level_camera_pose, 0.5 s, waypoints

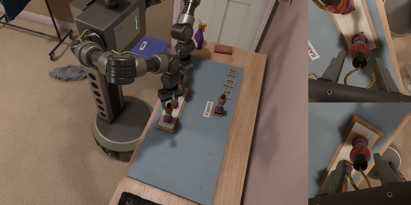R 77 1055 759, 0 100 0, -93 0 -38, 51. L 149 1055 950, 0 100 0, -57 0 82, 51. Camera 1236, 0 81 59, 100 0 0
R519764440500600500407500462051 L537764488500600500443500582051

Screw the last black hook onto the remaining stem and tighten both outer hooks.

R519764440500600500492500400051 L537764488500600500417500556051
